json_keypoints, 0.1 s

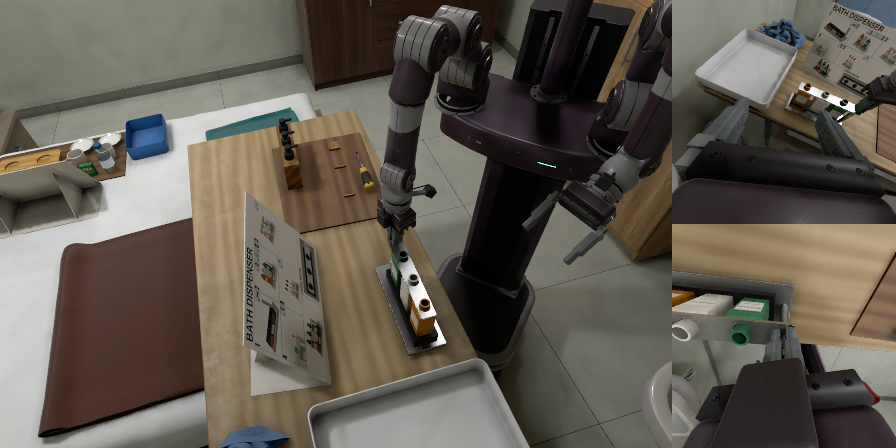R 390 -192 150, 0 1 -100, -43 -90 0, 8. L 371 138 324, 75 -37 -55, -44 -90 0, 94. Base. Camera 1046 122 1062, -52 -39 -76, -54 84 -7
{"right": {"points": [390.4, -193.0, 269.8, 396.1, -179.6, 149.8, 384.0, -204.7, 149.7]}, "left": {"points": [280.4, 182.4, 389.7, 345.7, 87.1, 324.0, 395.5, 189.6, 323.8]}, "base": [0.0, 0.0, 0.000]}

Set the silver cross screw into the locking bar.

{"right": {"points": [389.8, -193.4, 269.9, 397.8, -186.3, 150.0, 381.7, -198.8, 149.9]}, "left": {"points": [280.4, 182.7, 389.5, 345.8, 87.4, 323.9, 395.6, 189.9, 323.8]}}
